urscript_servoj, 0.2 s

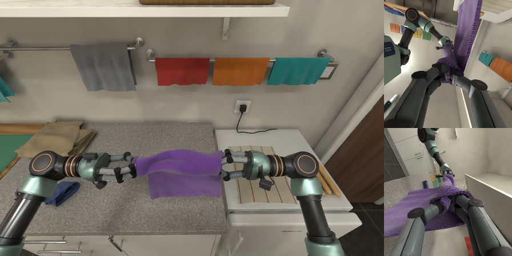R joints 7 15 114 104 -84 -48, 424 -60 452, 0 100 0, 21 0 98, 0, tips 0 -5 144, 12 2 146, -12 0 145. L joints 4 37 110 126 -78 -151, 423 151 453, 0 -100 0, 99 0 -17, 0, tips 0 5 145, 12 -2 146, -12 -3 148. Torso joints 834. Base. Head 0 41. Camera 137 1 844, 75 0 -66, 0 -100 0
servoj([0.1145, 0.2664, 1.9975, 1.8144, -1.4623, -0.8347]) # right
rq_move(255) # right
set_thumb([0.000, -0.005, 0.144]) # right
set_index([0.012, 0.002, 0.146]) # right
set_middle([-0.012, 0.000, 0.145]) # right
servoj([0.0695, 0.6472, 1.9118, 2.1921, -1.3636, -2.6271]) # left
rq_move(255) # left
set_thumb([0.000, 0.005, 0.145]) # left
set_index([0.012, -0.002, 0.146]) # left
set_middle([-0.012, -0.003, 0.148]) # left
set_torso([0.834])
set_base([0.000, 0.000, 0.0000])
set_head([-0.0016, 0.7213])

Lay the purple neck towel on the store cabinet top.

servoj([0.1197, 0.2720, 2.0079, 1.8172, -1.4580, -0.8222]) # right
set_thumb([0.000, 0.021, 0.127]) # right
set_index([0.012, -0.022, 0.132]) # right
set_middle([-0.012, -0.020, 0.132]) # right
servoj([0.0723, 0.6595, 1.9214, 2.2002, -1.3548, -2.6201]) # left
set_thumb([0.000, -0.024, 0.125]) # left
set_index([0.012, 0.020, 0.133]) # left
set_middle([-0.012, 0.024, 0.131]) # left
set_torso([0.809])
